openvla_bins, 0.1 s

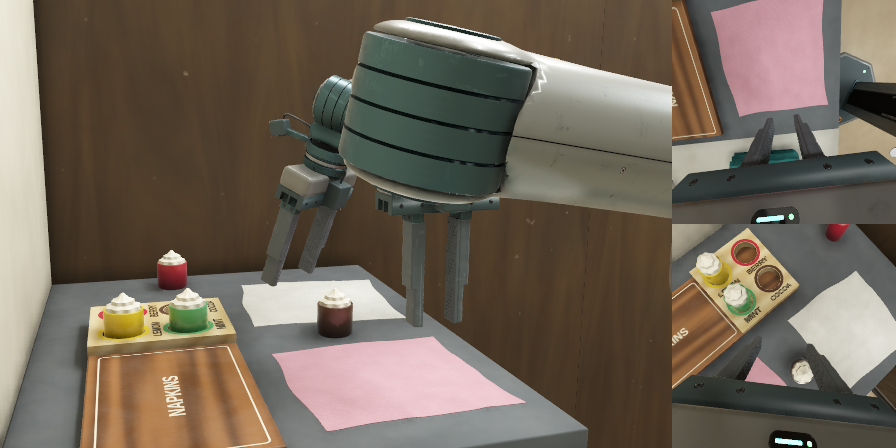R -69 68 1075, -31 88 35, 54 -14 83, 82. L 111 100 813, 0 98 19, 95 -6 32, 37. Base. Camera 368, 1 -98 -18

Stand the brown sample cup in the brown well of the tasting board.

138 129 131 128 129 128 169 128 128 128 128 128 128 74 128 128 128
